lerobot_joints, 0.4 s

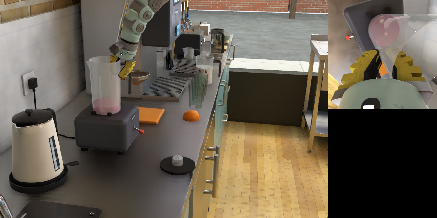R joints -12 20 -12 -1 -33 -15 -33, 667 214 287, 33 -3 -94, 94 -9 33, 3. Torso joints 1132. Camera 226 1535 663, 19 -92 -35, -98 -21 0
{"j1.pos": -11.5, "j2.pos": 20.0, "j3.pos": -12.2, "j4.pos": -1.1, "j5.pos": -33.1, "j6.pos": -15.5, "j7.pos": -32.7, "grip.pos": 4, "t1.pos": 1132.3}

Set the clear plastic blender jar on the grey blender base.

{"j1.pos": -10.1, "j2.pos": 19.6, "j3.pos": -13.1, "j4.pos": -0.7, "j5.pos": -35.1, "j6.pos": -15.6, "j7.pos": -31.8, "grip.pos": 50, "t1.pos": 1132.3}
